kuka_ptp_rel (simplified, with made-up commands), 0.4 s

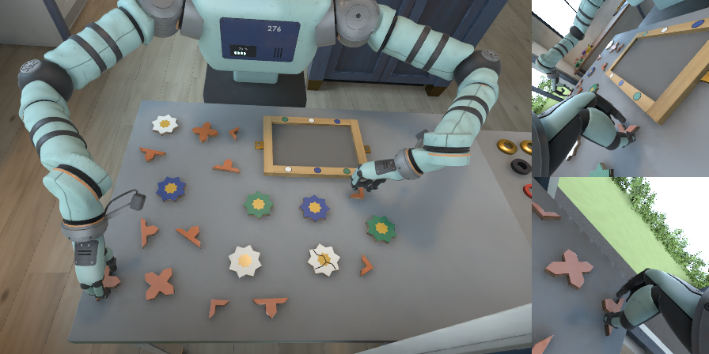R joints 74 59 -51 83 79 -78 63, 676 -268 884, 0 0 -100, 100 -1 0, 19, tips 12 18 105, 13 61 105, 5 37 63. L joints 58 80 -42 107 142 -84 -37, 460 250 883, 0 0 -100, 9 100 0, 11, tips 13 -23 105, 13 -55 105, 5 -37 63. Torso joints 167. Base. Camera 843 -25 1482, -56 7 -83, 1 100 7

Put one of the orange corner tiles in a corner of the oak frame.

R: PTP_REL {A1 -0.77, A2 -0.49, A3 -0.19, A4 -0.29, A5 -1.12, A6 1.00, A7 -0.11}
R: GRIP(8.5)
R: SET_thumb({thumb_x -0.1, thumb_y 5.0, thumb_z 0.0})
R: SET_index({index_x -0.2, index_y -5.0, index_z 0.1})
L: PTP_REL {A1 -1.03, A2 -0.56, A3 -0.14, A4 -0.12, A5 -1.16, A6 0.83, A7 -0.80}
L: GRIP(0.7)
L: SET_thumb({thumb_x 0.0, thumb_y -5.8, thumb_z 0.0})
L: SET_index({index_x 0.2, index_y 5.8, index_z 0.0})
